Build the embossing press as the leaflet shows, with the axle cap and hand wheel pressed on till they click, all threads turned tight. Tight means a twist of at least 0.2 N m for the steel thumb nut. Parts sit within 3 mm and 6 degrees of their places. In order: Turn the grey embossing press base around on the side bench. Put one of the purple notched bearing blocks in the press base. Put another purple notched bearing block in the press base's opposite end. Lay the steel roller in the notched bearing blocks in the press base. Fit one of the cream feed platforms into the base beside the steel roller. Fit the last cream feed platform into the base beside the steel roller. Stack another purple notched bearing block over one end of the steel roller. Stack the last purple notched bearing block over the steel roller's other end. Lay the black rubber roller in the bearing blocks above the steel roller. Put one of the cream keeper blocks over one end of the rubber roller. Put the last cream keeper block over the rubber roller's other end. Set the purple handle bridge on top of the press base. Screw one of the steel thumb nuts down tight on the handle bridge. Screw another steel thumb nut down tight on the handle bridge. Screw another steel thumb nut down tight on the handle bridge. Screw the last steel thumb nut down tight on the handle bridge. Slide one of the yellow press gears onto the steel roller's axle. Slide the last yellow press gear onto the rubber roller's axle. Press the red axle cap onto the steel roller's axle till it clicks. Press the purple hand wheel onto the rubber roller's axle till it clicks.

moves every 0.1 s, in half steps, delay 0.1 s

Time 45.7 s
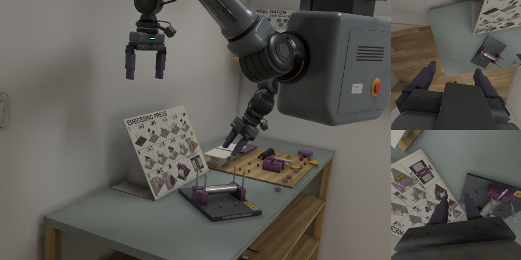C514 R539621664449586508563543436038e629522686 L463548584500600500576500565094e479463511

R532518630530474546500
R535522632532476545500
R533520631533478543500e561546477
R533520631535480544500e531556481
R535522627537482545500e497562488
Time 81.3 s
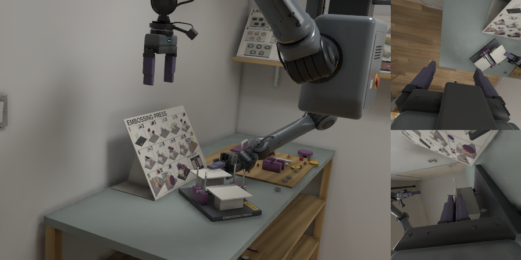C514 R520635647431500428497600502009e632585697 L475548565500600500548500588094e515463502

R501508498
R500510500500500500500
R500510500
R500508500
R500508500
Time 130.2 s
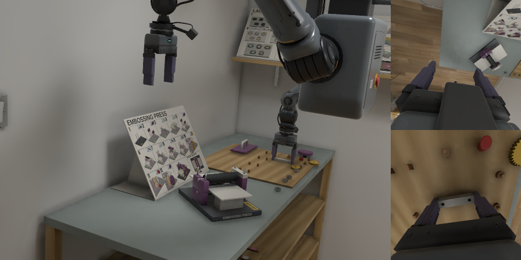C514 R613654757500600500588500452079e651530723 L475548565500600500548500588094e515463503

R497480497500500500490
R492462488500502500490
R474462460500506500500
R452470430498508499500
R439476411498510499500
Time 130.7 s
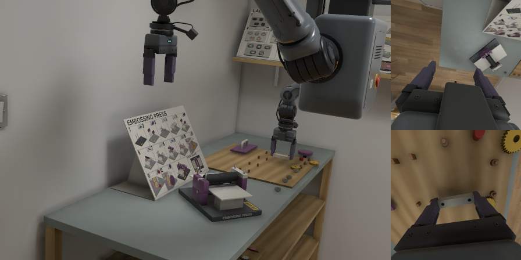C514 R610648753500600500587500450079e655528722 L475548565500600500548500588094e515463503

R431478404500512500500
R431480399500512500500
R430478396500512500500
R429476398500512500500
R431476399498512499500e439500514
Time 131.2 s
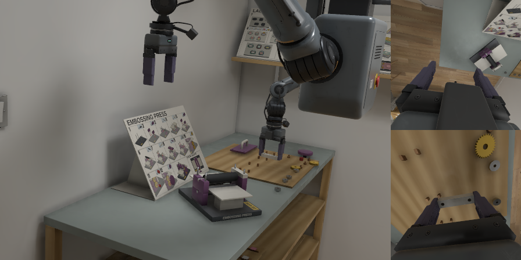C514 R589641723500600501580500440079e650528723 L475548565500600500548500588094e515463503

R433472400498514499500e424500512
R432468402500514500500e419500510
R433470400498512499500e408504505
R430468401498512499500e399500501
R430466401500512500500
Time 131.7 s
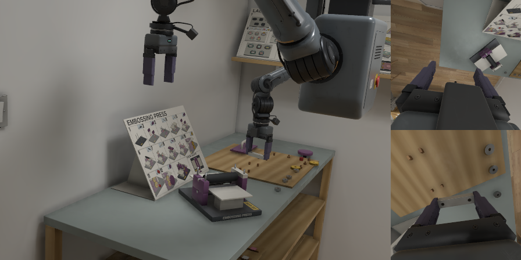C514 R570633696500600500572500431079e630529726 L475548565500600500548500588094e515463503

R432468402500512500500
R432468402500514500500
R433468400500514500500e377486462
R433470400500512500500e376470453
R430470401500512500500e379464442
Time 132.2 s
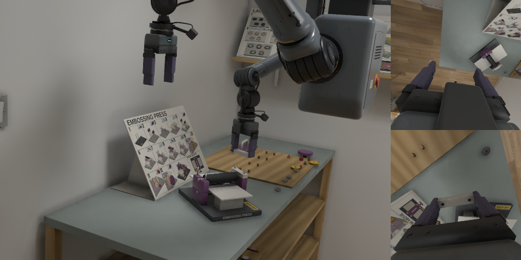C514 R551624668500600500563500423079e598528721 L475548565500600500548500588094e515463503

R430476401498514499500e386466431
R431482399498512499500e397480426
R429486398500512500500e403480413
R430492396500512500500e411480405
R428494397499512502500e424492405
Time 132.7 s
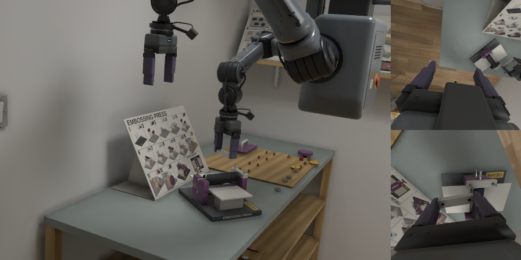C514 R531618641501600500553500415079e567520701 L475548565500600500548500588094e515463503

R431496399499512502500
R436498403499512502500e446500401
R442502415500510500500e454486403
R459514444500506500500e471498432
R481524474499504502500
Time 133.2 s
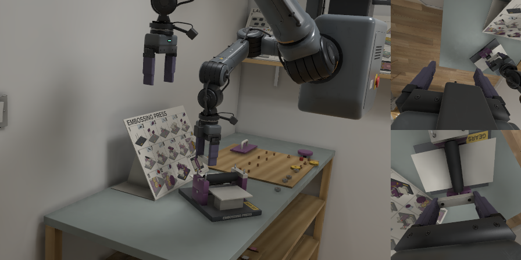C514 R513618615501600500544500410079e549518674 L474548565500600500548500588094e515463503

R497520492
R498506499
hold
hold
hold
hold
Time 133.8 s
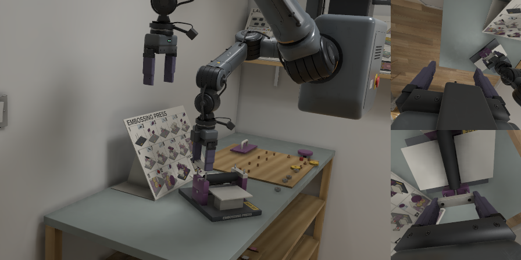C514 R512622613500600500543500410079e547521669 L475548565500600500548500588094e515463503

R502502501
R502506501
R500510500
R500510500
R500510500
R500510500
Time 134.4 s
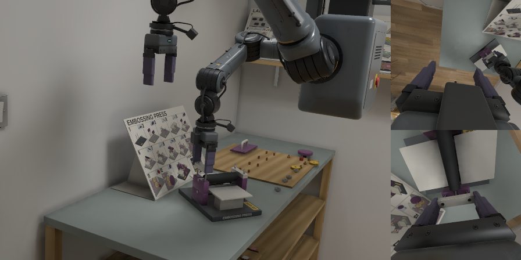C514 R512624613500600500543500410079e547522669 L475548565500600500548500588094e515463503

R500512500
R500512500
R500510500
R500510500
R500510500
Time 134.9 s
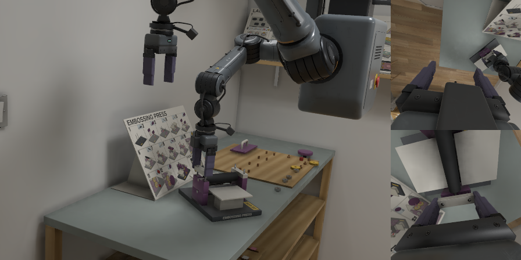C514 R512627613500600500543500410079e547524669 L475548565500600500548500588094e515463503

R500510500
R500512500
R500512500
R500510500
R500510500
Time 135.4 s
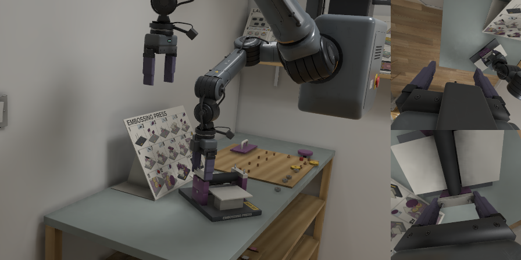C514 R512630613500600500543500410079e547526668 L475548565500600500548500588094e515463503

R500510500
hold
R500502500500500500513
hold
hold
hold
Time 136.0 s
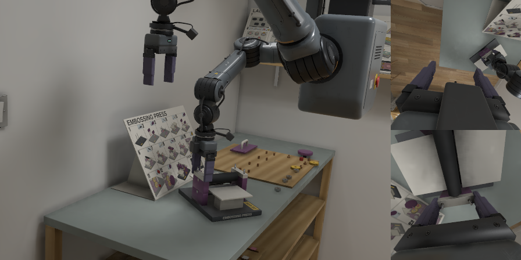C514 R512631613500600500543500410079e547527668 L475548565500600500548500588094e515463503

hold
hold
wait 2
R500472500
R500442500e500460509
R499432502e502450510
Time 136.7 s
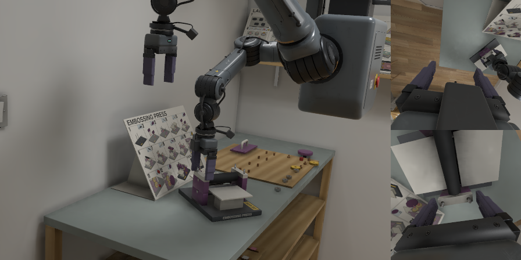C514 R512627613500600499543500410092e547526669 L475548565500600500548500588094e515463503

R500442500
R500466500
R500488500
hold
hold
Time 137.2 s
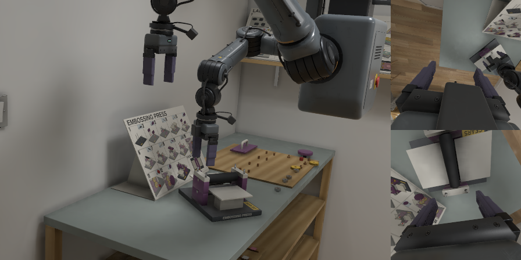C514 R512617613500600500543500410092e548518670 L475548565500600500548500588094e515463503

B501499500
B506493500
B516481500
B526470500
B530466500
B527469500
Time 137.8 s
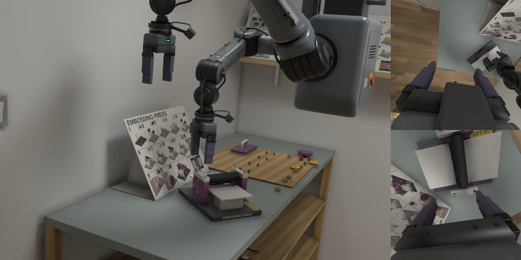C514 R510617623500600500543500410092e546518680 L473548574500600500548500588094e513463512

B519478500
B509490500
hold
hold
hold
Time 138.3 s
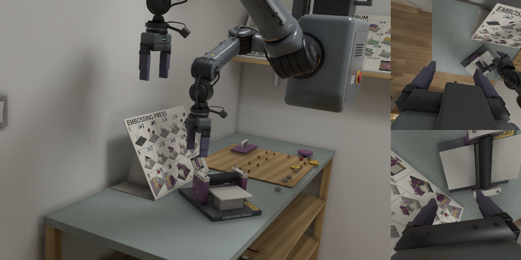C514 R507617636500600500543500410092e543518693 L469548587500600500548500588094e510463525

hold
hold
R513504530500496500500
R526508564500492500500
R537510598500490500500
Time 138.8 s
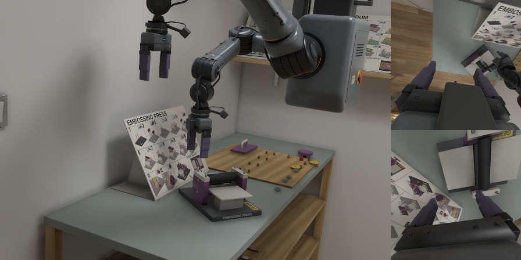C514 R508617638500600500544500410092e544517695 L469548587500600500548500588094e510463525

R543512615500488500500e553488596
R548516627500488500500e565488599
R549516625500486500500e573490596
R549514625501486498500e577490587
R549514625501486498500e581492578
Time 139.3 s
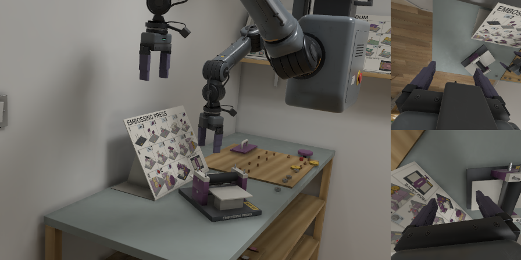C514 R520621669499600500554500416092e559515720 L470548587500600500548500588094e510463525

R549516625500486500500e588492572
R549516625500486500500e591496565
R547514624500486500500e601514563
R547514624500486500500e606528556
R549516625501486498500e599528542
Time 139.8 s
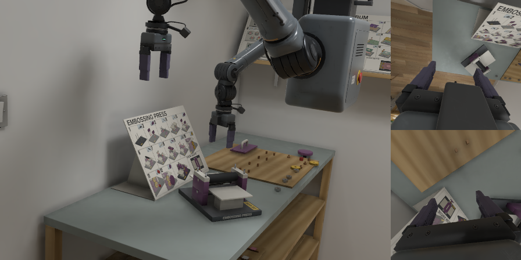C514 R534625703500600499565500424092e585515739 L470548587500600500548500588094e510463524

R547514624500486500500e590520529
R547514624500486500500e590520525 Le500502500
R548514627502486501500
R549516625502486501500
R550514623500486500500
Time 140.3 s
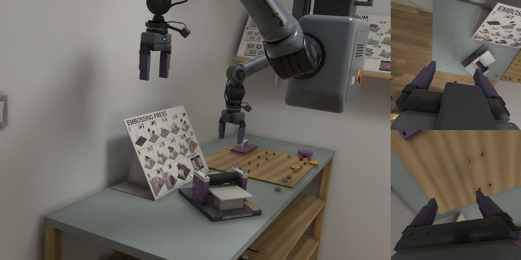C514 R547628735500600499574500433092e610521748 L470548587500600500548500588094e510463524

R547514624500486500500
R545516625502486501500
R547516626502486501500
R547514624502486501500
R547514620502488501500
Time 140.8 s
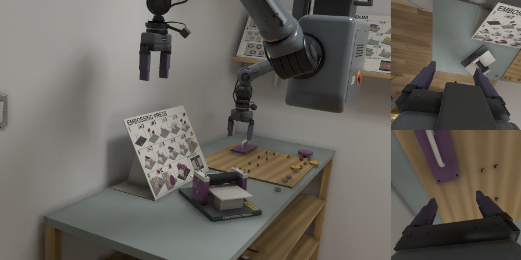C514 R562633773500600499583500444092e619523748 L470548587500600500548500588094e510463525

R541516608501488498500e472530494
R525530571501492498500e466536493
R512540532502496501500
R504528511
hold
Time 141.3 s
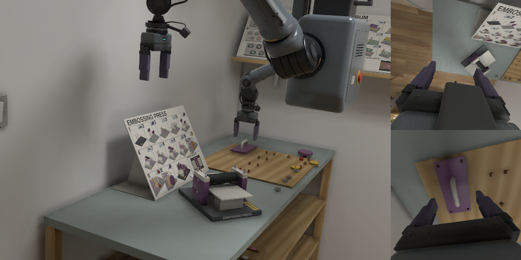C514 R571639795500600499588499452092e613531747 L470548587500600500548500588094e510463525

R497500501
hold
hold
hold
R498518499
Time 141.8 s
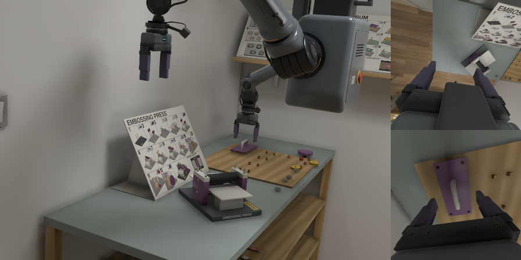C514 R572641796500600500588500452092e612532747 L470548587500600500548500588094e510463525

R498538499
R499544497
R499538497
R500530500
R500520500500500500460
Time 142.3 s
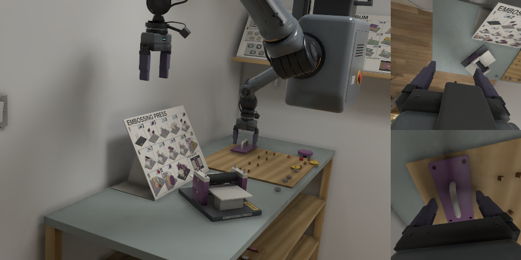C514 R571650796500600500588500452092e609537746 L470548587500600500548500588094e510463525

R500510500500500500460
R500504500500500500460
R500500500500500500460
R500500500500500500490
R500500500500500500490
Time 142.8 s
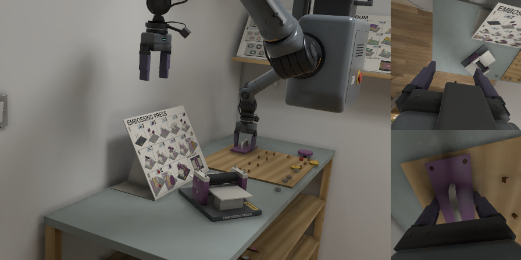C514 R571653796500600500588500452079e607539745 L470548587500600500548500588094e510463525

R500496500500500500490
R500480496
R497462488
R489462460500504500500
R484472429500508500500
R478478402500510500500e544472509
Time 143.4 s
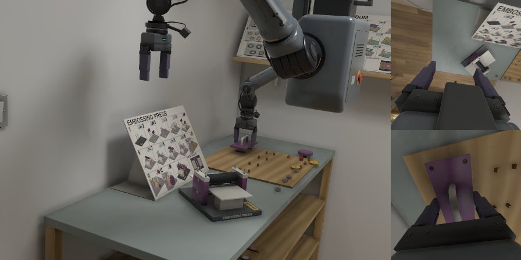C514 R570646789500600500587500450079e613534747 L470548587500600500548500588094e510463525

R475480390498512499500e533476504
R473480385498512499500
R473480385500512500500
R475480386500512500500
R475480386498510499500
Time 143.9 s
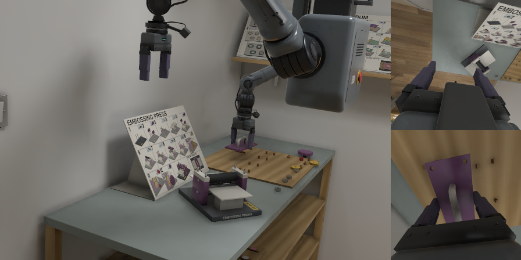C514 R562640759500600501580500440079e622529748 L470548587500600500548500588094e510463525

R475480386498510499500e480496500
R472478387497512501500e468496499
R472476387498512499500e461498498
R474476387500512500500e450500495
R474476387500512500500
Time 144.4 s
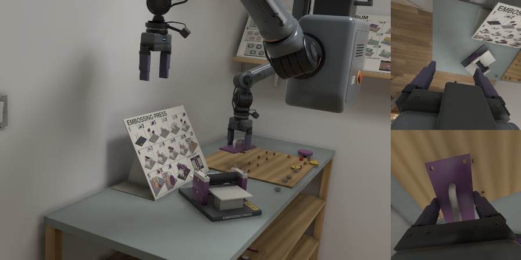C514 R555634727500600500573500432079e616528748 L470548587500600500548500588094e510463525

R475474386498512499500
R475476386498510499500
R474476387500510500500
R474476387500512500500e409502468
R474476387498512499500e395480455
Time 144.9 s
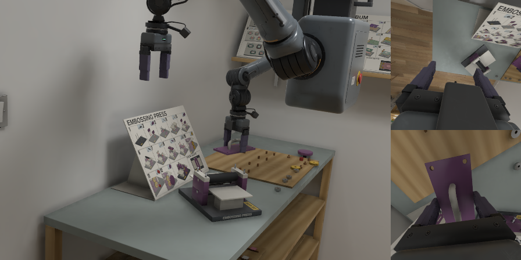C514 R547628696500600500566500424079e597530744 L470548587500600500548500588094e510463525

R472476387498512499500e392470447
R474478387500512500500e392470434
R475482386500512500500e396480423
R475484386500512500500e401474414
R475486386500512500500e410482407
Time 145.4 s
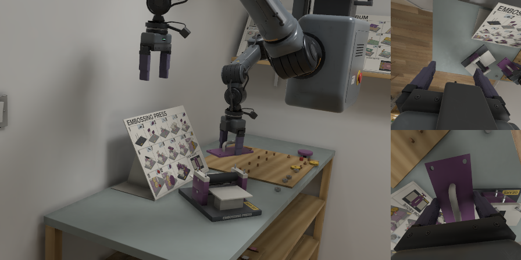C514 R540622668500600500557500418079e567524728 L470548587500600500548500588094e510463525

R472486387500512500500e422494406
R473488385498512499500e434494403
R475490386497510501500e442478395
R475492395499510502500
R477494409500510500500
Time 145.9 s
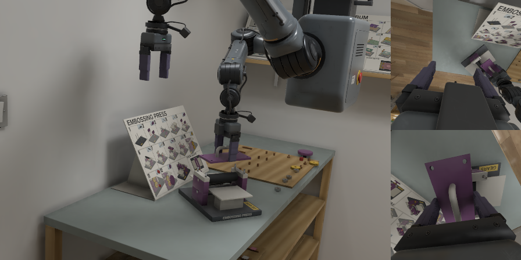C514 R532619633500600500547500412079e546519701 L470548587500600500548500588094e510463525

R486508439
R493522471499502502500
R499518493
R501506498500500500500
hold
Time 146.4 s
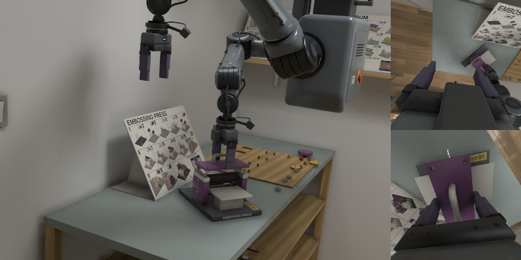C514 R529622621500600500543500410079e541523687 L470548587500600500548500588094e510463525

hold
R499498502
R496500500
R495500498
R499504497
R500508500
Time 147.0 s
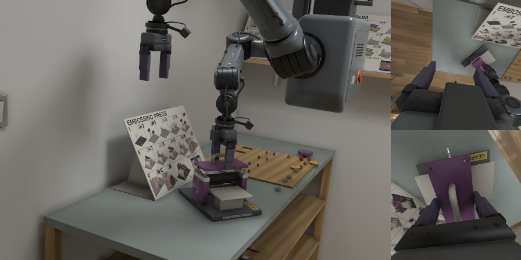C514 R528622621500600500543500410079e541523687 L470548587500600500548500588094e510463525

R500510500499502502500
R500510500
R500510500500500500500
R500510500
R500508500
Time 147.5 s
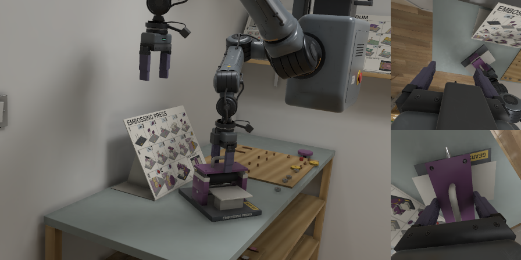C514 R528625621500600500543500410079e541525687 L470548587500600500548500588094e510463525

R500510500
R500510500
R500508500
R499508502
R500500500
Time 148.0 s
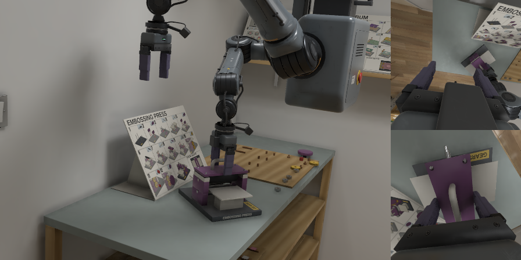C514 R528627621500600500543500410079e541526686 L470548587500600500548500588094e510463525

hold
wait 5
R500506500
R500512500
R500516500
R500518500
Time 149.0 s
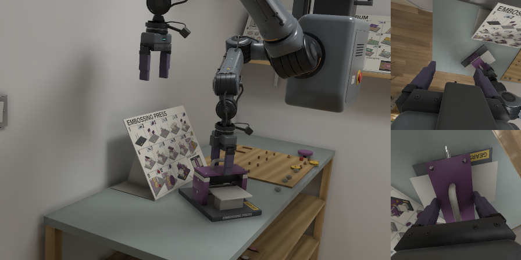C514 R528627621500600500543500410079e541526686 L470548587500600500548500588094e510463525

hold
hold
R500514500
R500510500500500500513
hold
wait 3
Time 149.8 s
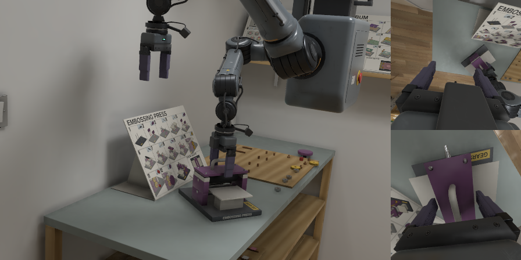C514 R528628621500600500543500410092e541527686 L470548587500600500548500588094e510463525

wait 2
R500498500500500500460
R500500500500500500460
R500500500500500500460
R500500500500500500460
R500500500500500500490
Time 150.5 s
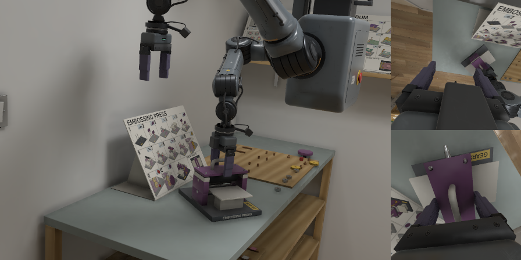C514 R528628621500600500543500410080e541527686 L470548587500600500548500588094e510463525

R500500500500500500490
R500500500500500500490
hold
R501500503
R501504503
R500506500
R500506500
R500504500
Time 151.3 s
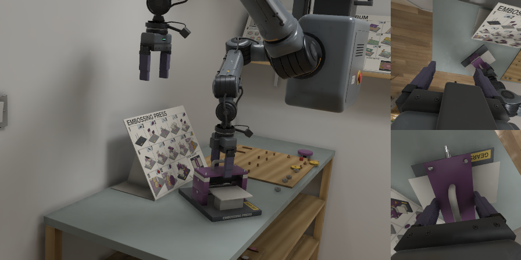C514 R529629621500600500543500410079e541528686 L470548587500600500548500588094e510463525

hold
hold
R500502500500500500513
hold
hold
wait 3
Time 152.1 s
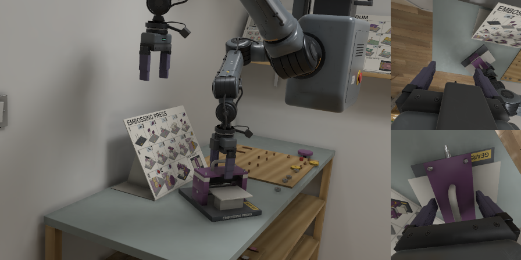C514 R529629621500600500543500410092e541528686 L470548587500600500548500588094e510463525

R500488500
R500466500
R500446500
R500436500
R500436500e502446501
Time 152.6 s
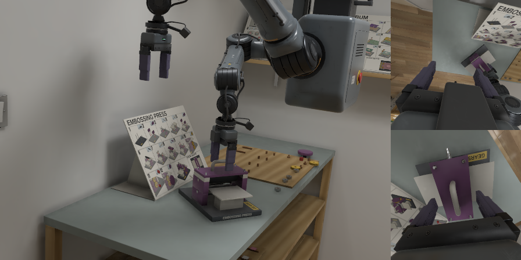C514 R529621621500600500543500410092e541524687 L470548587500600500548500588094e510463525

R500446500e502436496
R500462500e502452495
hold
R500498500
hold
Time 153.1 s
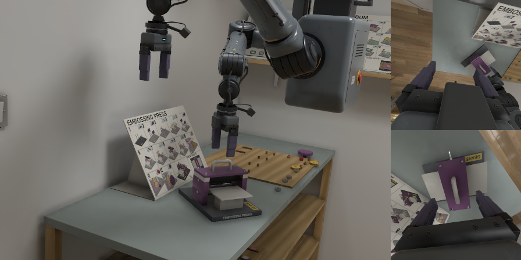C514 R529610621500600500543500410092e542512687 L470548587500600500548500588094e510463525

hold
B497502500
B486507500
B473515500
B461521500
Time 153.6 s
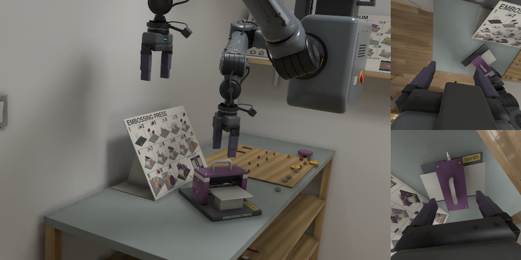C514 R531610618500600500543500410092e543512685 L472548584500600500548500588094e512463522

B455524500
B454525500
B458523499
B468517499
B481510500
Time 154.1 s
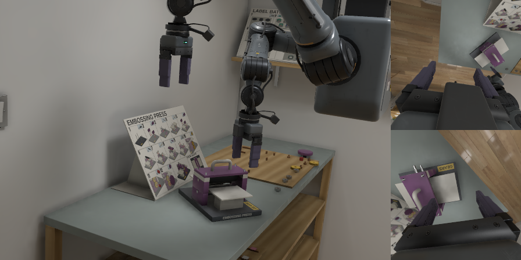C514 R545610597500600499543500410092e557513663 L485548562500600500548500588094e526463500

hold
hold
hold
hold
hold
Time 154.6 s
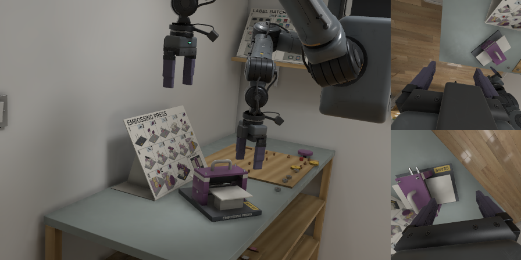C514 R547610593500600500543500410092e560512659 L488548558500600500548500588094e529463496

hold
R508506512500482500500
R516512527500460500500
R524516544500438500500
R530522555500422500500
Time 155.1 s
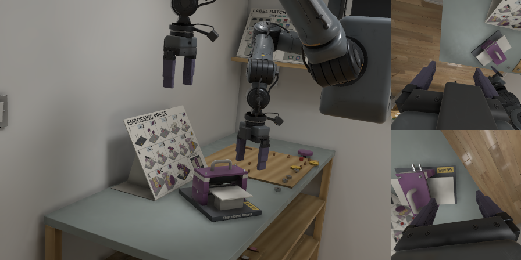C514 R549612595500600500556500417092e561512661 L488548558500600500548500588094e529463496

R534524561500414500500e520484544
R536526562500412500460e521482542
R536526562500410500460e521488540
R534526561500410500460e522492543
R535526559500410500500e523492541
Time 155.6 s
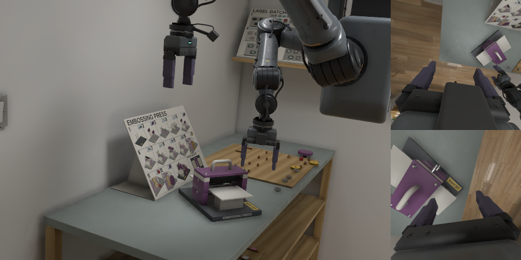C514 R559619613500600500600500492092e567509673 L488548558500600500548500588094e529463496

R537524560500410500500e525492537
R536524562500410500460
R536524562500410500472e536518556
R535524559500410500500e546542569
R537526560501410498500e558558576
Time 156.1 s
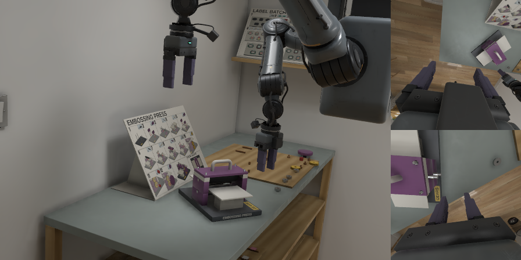C514 R569626630500600500571501570040e575509686 L488548558500600500548500588094e529463496

R536526562500410500500e569560577
R536526562500410500500e577552572
R536526562500410500500e584548566
R535526559500410500500e588546557
R535526559500410500500e592540550
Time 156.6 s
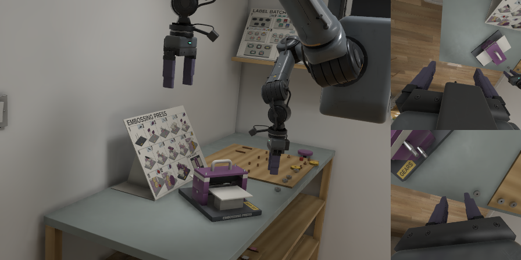C514 R579633647500600499494501600040e595523706 L488548558500600500548500588094e529463496

R535526559500410500500e594532544
R531526558499414502500e590522534
R528526550499424502500e580522523
R520534533500450500500e554530511
R510542517500476500500
